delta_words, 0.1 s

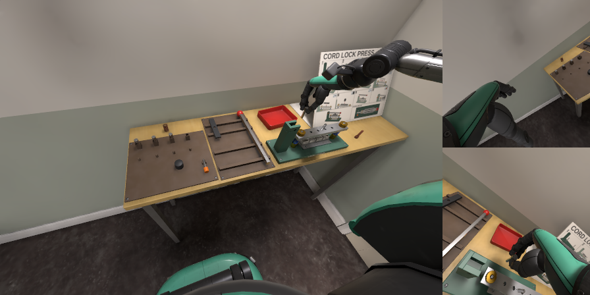R 305 317 446, 0 100 0, -24 0 97, 6, tips 15 36 124, 24 56 126, 6 57 125, -10 42 56, -22 42 51. L -420 109 82, 0 100 0, 31 0 -95, 96, tips 15 12 123, 21 -106 124, 4 -106 125, -13 -107 122, -28 -104 102. Base. Head -18 42. Camera 479, 4 77 64, 100 -5 0

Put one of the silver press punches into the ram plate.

R right 57 away 1 ccw 1 close 6t501508498i499495498m500497499r500500500l501500501 L right 0 B500500500
